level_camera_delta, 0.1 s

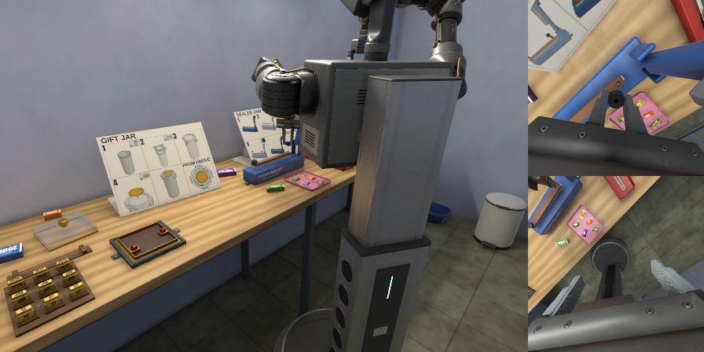R 382 87 1208, 0 100 0, 97 0 24, 110. L 119 420 1419, 0 100 0, 98 0 -20, 25. Base. Camera 563, 0 39 92, 100 -1 0

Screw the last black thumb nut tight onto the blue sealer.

R499500500 L505519507500498500475 B500500500
